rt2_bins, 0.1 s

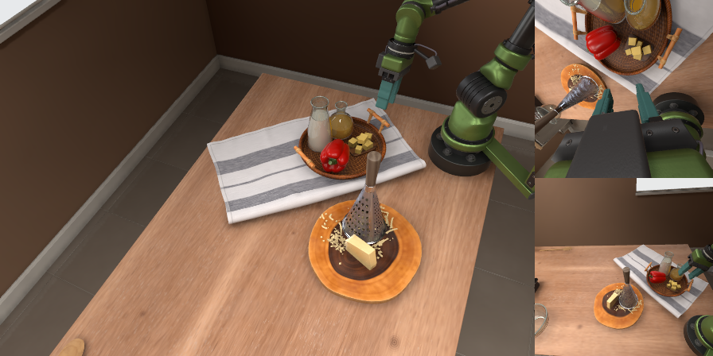R 205 -96 197, 28 19 -94, -75 -57 -34, 43. Camera 712 646 957, -14 -62 -77, -94 32 -9

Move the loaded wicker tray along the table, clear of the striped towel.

0 123 116 124 133 125 115 152
